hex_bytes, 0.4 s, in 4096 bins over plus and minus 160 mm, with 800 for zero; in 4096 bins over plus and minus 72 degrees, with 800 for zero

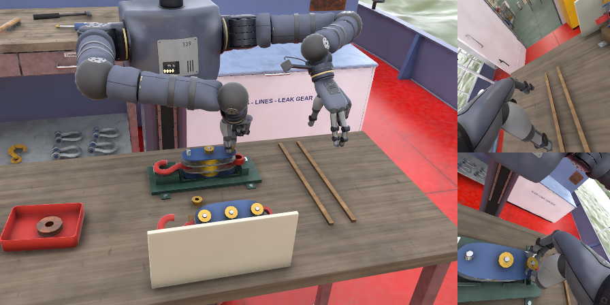R 26 643 1039, 0 100 1, 13 -1 99, 17, tips 13 30 124, 25 61 125, 5 63 126, -10 42 56, -22 42 51. L 279 591 1042, 1 100 -2, -48 2 88, 96, tips 16 12 123, 24 -106 124, 7 -106 126, -10 -40 66, -21 -39 60. Base. Camera 734, 2 54 84, 100 -4 0

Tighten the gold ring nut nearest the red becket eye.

7FE80A7FA8047FA734B917E474981F81388B8117FE87980F800800800800800800800800800800800800000800800800800800800800800800800800800800800800800800800
